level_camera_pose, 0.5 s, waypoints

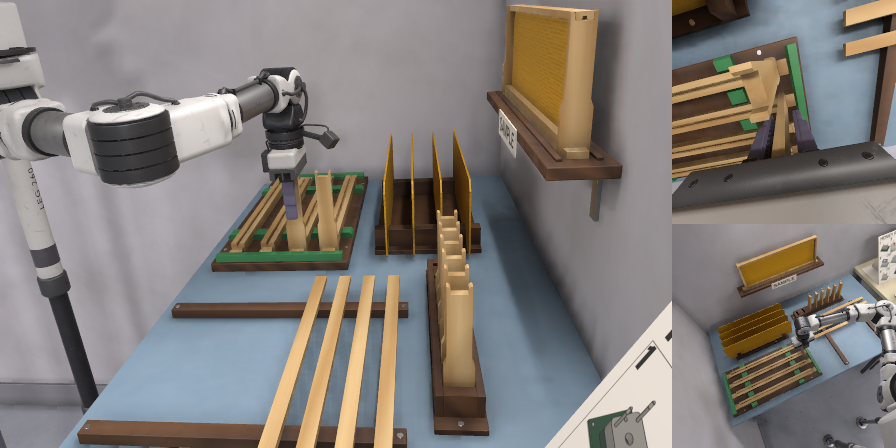R -105 353 987, 0 100 -1, -12 0 -99, 25. Base. Camera 458, -3 36 93, 100 7 0
R474588497500600499488500401025 B500500500

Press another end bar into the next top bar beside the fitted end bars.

R476566495500600500488500401025
